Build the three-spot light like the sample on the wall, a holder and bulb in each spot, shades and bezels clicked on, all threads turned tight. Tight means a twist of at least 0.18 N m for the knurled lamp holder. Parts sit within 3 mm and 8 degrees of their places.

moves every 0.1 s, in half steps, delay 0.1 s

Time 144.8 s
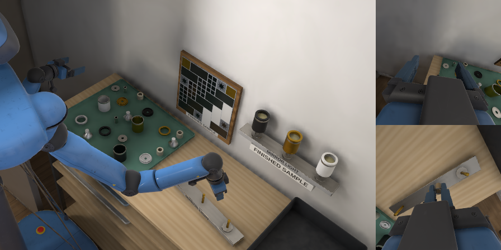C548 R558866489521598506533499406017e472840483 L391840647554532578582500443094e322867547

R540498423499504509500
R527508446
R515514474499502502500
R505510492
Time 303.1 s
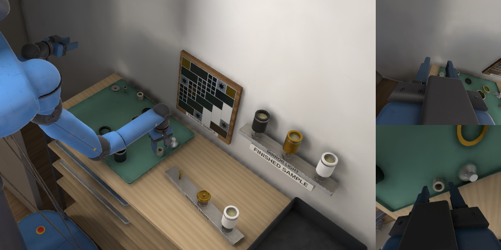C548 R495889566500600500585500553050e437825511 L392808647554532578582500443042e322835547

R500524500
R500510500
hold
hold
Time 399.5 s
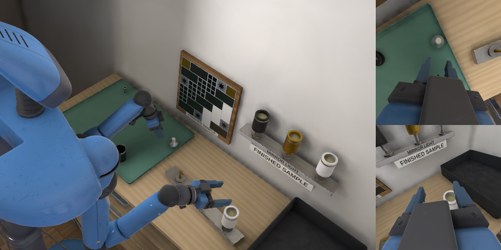C548 R559840477590532531533500406072e444867438 L494873579534594507517501402038e413854536

L447506594501480498500
L449504594501480498500
L449504594502480497500
L448506592502478497500
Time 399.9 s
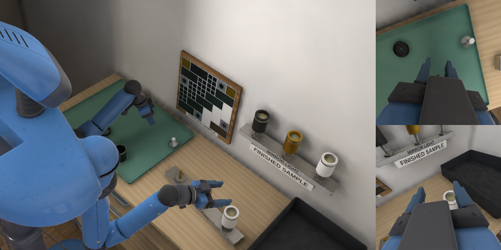C548 R559840477590532531533500406072e444867438 L482874600535593513532501405038e408854543

L448506592501478498500
L447504594501480498500
L447504594502480497500
L445506593502480497500
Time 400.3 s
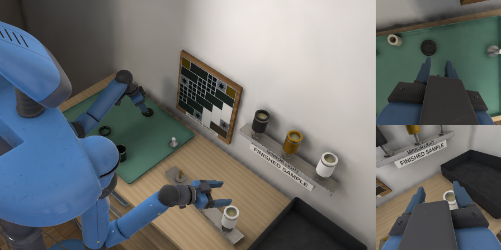C548 R559840477590532531533500406072e444867438 L471876621534592519547501412038e405852551

L447504594503480499500
L448504592503480499500
L448504592502480497500
L447506594502480497500
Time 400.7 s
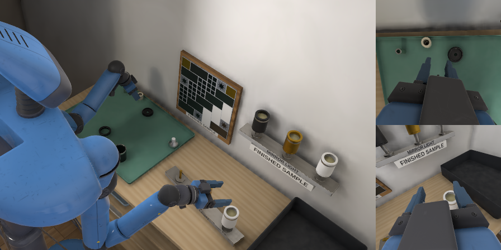C548 R559840477590532531533500406072e444867438 L459877641532591525559501420038e402848560

L448504592502480497500
L453504581501482498500
L461502568501484498500
L473500547501488498500
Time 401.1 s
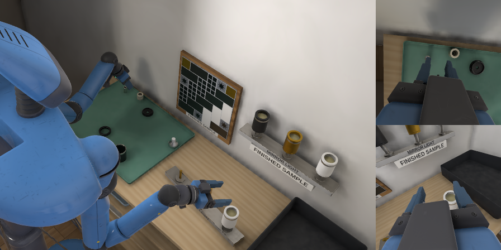C548 R559840478590532531533500406072e444867438 L449878661530590530570500429038e399842570

L483500527
L492500512502496501500
hold
L500500500500500500500
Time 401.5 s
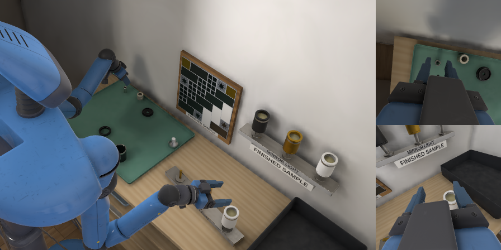C548 R559840478590532531533500406072e444867438 L445878666529590532574500432038e398838574

L500500500
hold
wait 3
L501498498
hold
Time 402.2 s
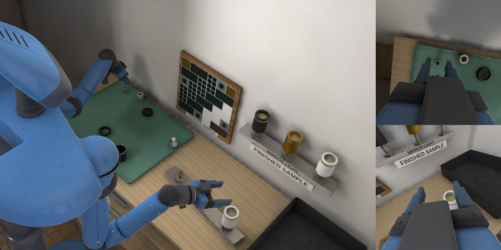C548 R559840477590532531533500406072e444867438 L445878666529590532574500432038e398838574

hold
hold
L500516500
L501532498
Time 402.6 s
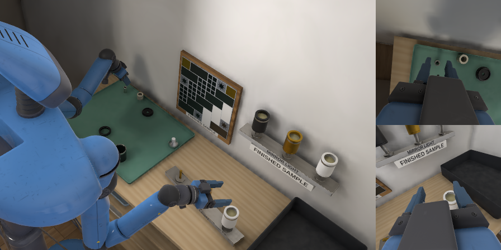C548 R559840477590532531533500406072e444867438 L446878666529590532574500432038e398838574

L501544498
L500548500
L500538500
L500524500
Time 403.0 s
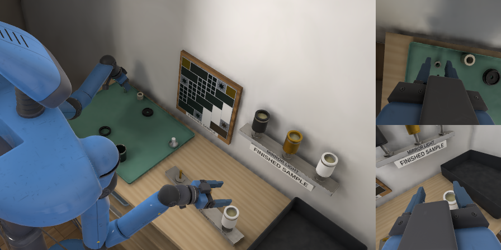C548 R559840478590532531533500406072e444867438 L446888666529590532573500432038e398839574

hold
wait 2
L498500499
L500500500500500500469
L500500500
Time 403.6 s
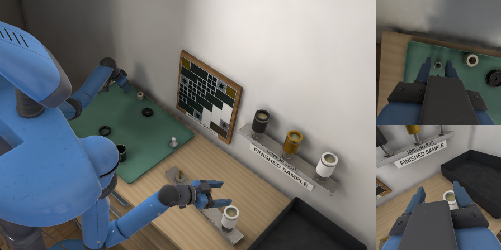C548 R559840477590532531533500406072e444867438 L446891666529590532574500432038e398839573

hold
hold
hold
hold
